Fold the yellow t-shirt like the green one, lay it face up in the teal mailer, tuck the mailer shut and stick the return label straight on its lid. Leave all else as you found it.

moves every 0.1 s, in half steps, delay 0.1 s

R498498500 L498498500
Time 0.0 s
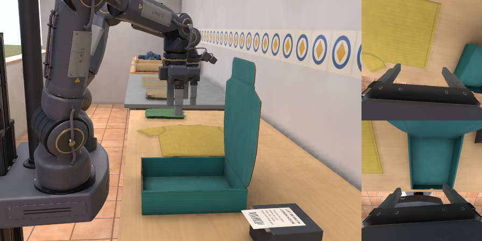C515 R497557499500600500521500402110e448481441 L510565574500600500521500402110e435486583

B500503500
B500510499
B501520497
B502531496
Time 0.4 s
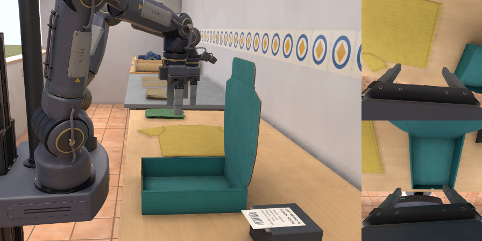C515 R497557501500600500521500402110e448481443 L509565576500600500521500402110e434486584

B502540495
B502548494
B503554493
B503560492
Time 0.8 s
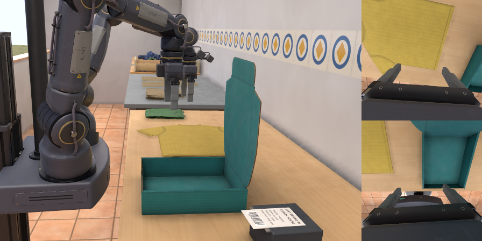C515 R494557518500600500520500402110e444481458 L508565593500600500519500402110e433486600

B504566491
B504567491
B504570491
B503568492
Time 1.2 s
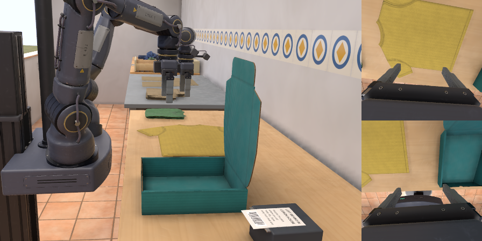C515 R490557544500600500517500401110e439481484 L506565618500600500517500401110e431486626

B503566492
B503563492
R499500498 B503559492
B502551493
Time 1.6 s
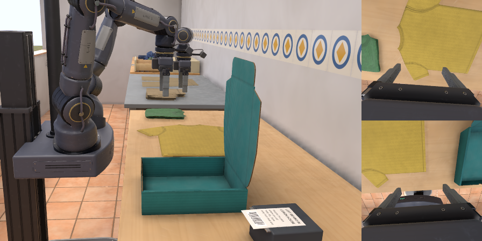C515 R486557570500600500515500401110e434481512 L504565644500600500514500401110e430486654

B502545494
B502536496
B502526497
B501515498
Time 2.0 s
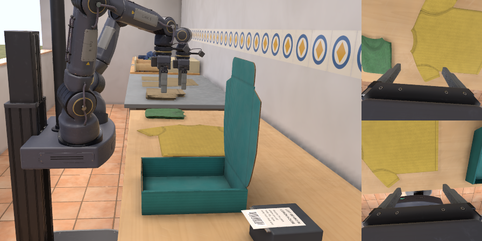C515 R485557587500600500513500401110e431481533 L503565661500600500513500401110e429486675

B500506499
hold
hold
hold
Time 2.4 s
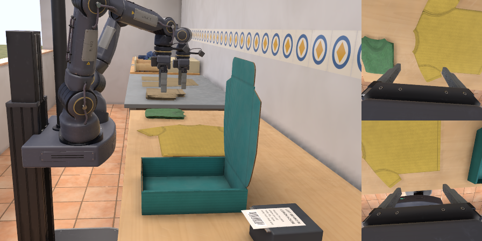C515 R484557588500600500513500401110e430481534 L503565661500600500513500401110e429486676

R499502498500500500493 L492502498500500500493
R502522484 L468516482
R503544470500500500486 L441530463500500500486
R504554466 L431538456
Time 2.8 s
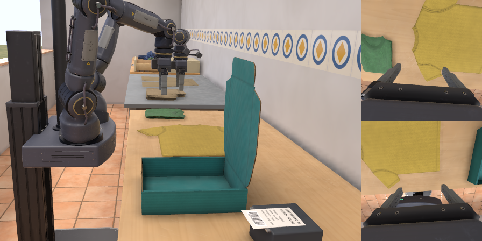C515 R485561586499600500513500401097e430481534 L499568659500600500513500401110e428485677

R506556467500500498493 L430540458500500500479
R506554468 L436538461
R505552470500500500492 L439538462500500500492
R505550472 L443538465
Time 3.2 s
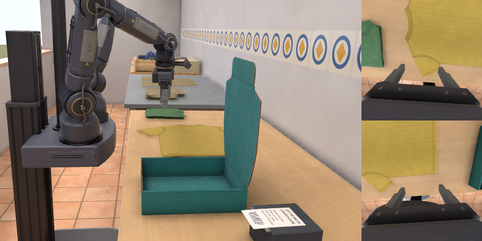C515 R486574578500600500513500401081e432481533 L484577649500600500513500401081e420483676

R504548474500500500493 L444538467500500500493
R502546476 L450538471
R501546480500500500493 L457538473498502500493
R502546482 L461538476
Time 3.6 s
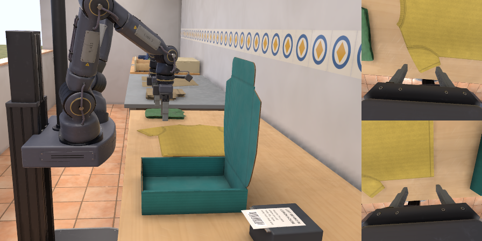C515 R487584573499600500513500401067e436482534 L473586643500600500512500401067e418482675

R504544484500500498493 L466538479500500500493
R501542488 L471536483
R500540492 L477534486
R500540494 L482536489
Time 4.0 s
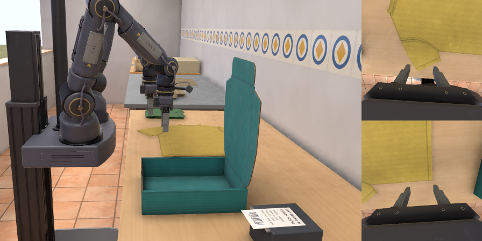C515 R488593571500600500513500401060e439483535 L468593639500600500512500401060e420482674

R500538494500502500495 L486536490500500500495
R499536496 L487536493
R499536496 L487536493
R499534498 L489534493
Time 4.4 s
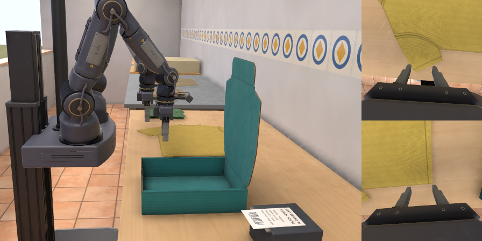C515 R488601569500600500512500401055e445485537 L465601637500600500512500401055e426483671

R499534498500500500495 L491534496500500500495
R499532498 L493534496
R499528498 L495530497
R498518500 L496520499
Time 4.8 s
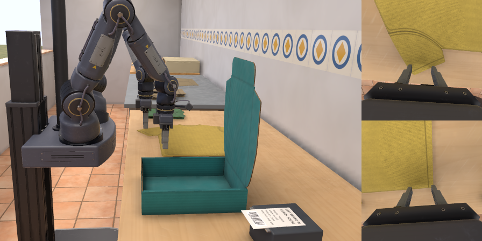C515 R488610569499600500512500401050e452488540 L463610636500600500512500401050e434485667

hold
hold
hold
hold
hold
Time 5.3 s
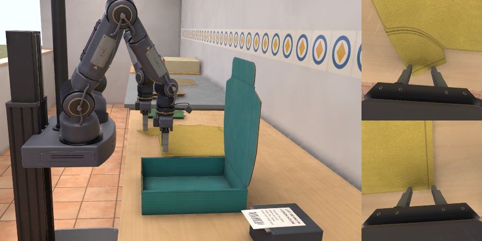C515 R488610569500600500512500401050e453488540 L463611636500600500512500401050e435485666

R498498501
R496498501
hold
R498498500
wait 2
R500506502 L498506500
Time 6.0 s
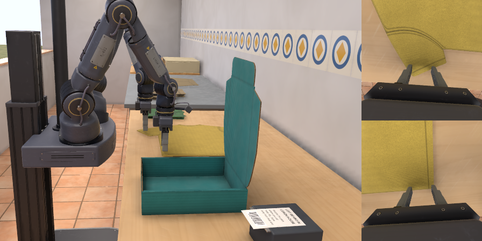C515 R488610569500600500512500401050e452488540 L463610636500600500512500401050e435485666

R500514502 L498514500
R501516502 L498516500
R501512502 L498512500
R500508502 L498508500
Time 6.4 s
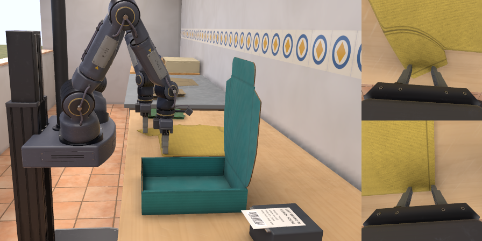C515 R489613569500600500512500401050e455489542 L463613636500600500512500401050e438487664

R498506500 L500506502
L498504501
R498502500
L498504500
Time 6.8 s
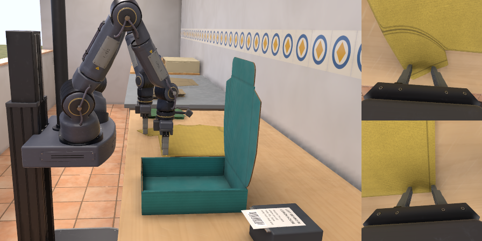C515 R489614569500600500512500401050e456490542 L463614636500600500512500401050e438487664

hold
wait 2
R498500500500500500494 L498502501500500500494
R498500501
hold
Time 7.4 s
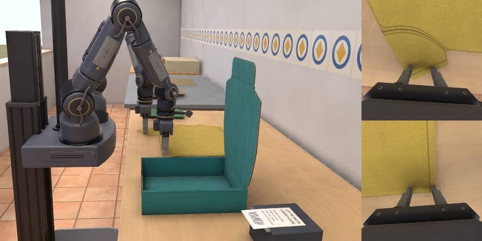C515 R489614569500600500512500401050e456490542 L463614636500600500512500401050e438487664

hold
hold
hold
R498500501500500500495 L498502500500500500495
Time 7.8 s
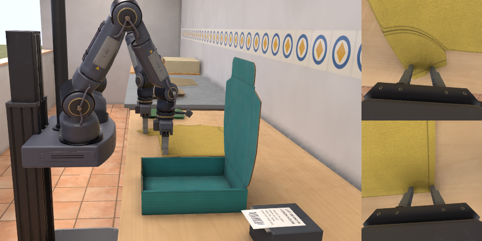C515 R489614570500600500512500401044e456490542 L463614636500600500512500401044e438487664

hold
R499500504500500500494 L498504500500500500494
R499500504
R499500506500500500494 L498502501500500500494
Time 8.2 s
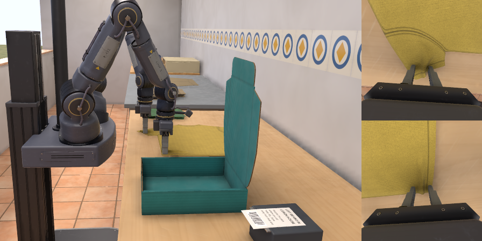C515 R488614570500600500512500401033e456490543 L463614636500600500512500401033e438487664

R499500506
R496500507500500500495 L498504501500500500494
R496500507
R498500508500500498494 L498502501502500500495
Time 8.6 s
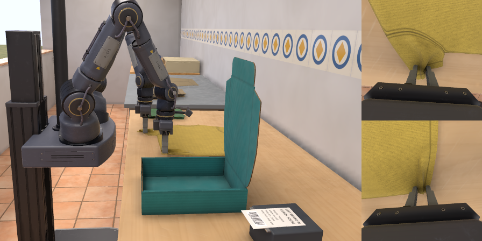C515 R488614571500600500512500401022e456490544 L463614636501600500512500401022e438487664

R499500506
R497500505500500500494 L498504500500500500494
R497500505
R499502506500500500497 L498502501500500500496
